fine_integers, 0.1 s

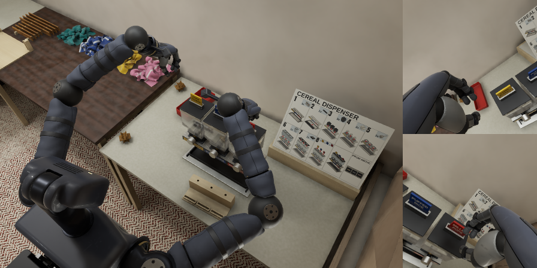R 639 -151 488, 4 1 -100, 100 -5 4, 20, tips 15 30 124, 24 65 125, 7 65 125, -10 40 63, -22 40 58. L 646 157 580, 0 -1 -100, -100 5 0, 20, tips 15 -29 124, 24 -64 125, 6 -65 125, -10 -41 66, -21 -39 60. Base. Camera -22 -472 1337, 50 38 -78, 56 -83 -5
63889,-15051,48773,22635,21493,576,1998,1546,2962,12414,2406,6453,12514,698,6468,12474,-1006,4042,6290,-2174,3973,5794,64559,15749,58023,21578,-22757,155,1997,1521,-2939,12413,2389,-6404,12529,596,-6468,12526,-1004,-4060,6572,-2145,-3861,5976,0,0,0

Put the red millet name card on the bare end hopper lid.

58935,-15127,47453,22618,21664,353,2015,1553,2938,12418,2404,6459,12513,695,6474,12472,-1006,4042,6490,-2132,3926,5907,64528,15737,58028,21588,-22761,154,2024,1533,-2916,12417,2385,-6378,12530,594,-6474,12523,-1006,-4058,6482,-2121,-3859,5987,-9,0,1
